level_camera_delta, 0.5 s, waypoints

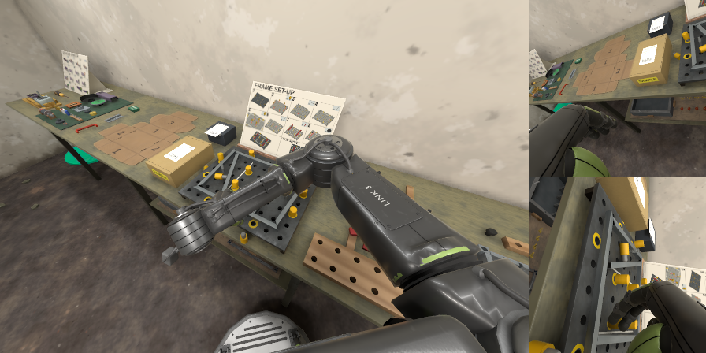R -82 456 295, 54 80 28, -46 0 89, 35, tips 15 22 124, 24 72 125, 7 72 125, -10 40 66, -22 39 59. L -471 213 121, 0 100 0, 18 0 -98, 96, tips 15 12 123, 21 -106 124, 4 -106 125, -13 -107 122, -28 -104 102. Base. Head -10 45. Camera 1391, 0 71 71, 100 0 0

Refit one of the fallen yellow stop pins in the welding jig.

R511518475515465481501t500500500i500500500m500500500r500500500l500500500 L500500500500500500500 B500500500 E500500
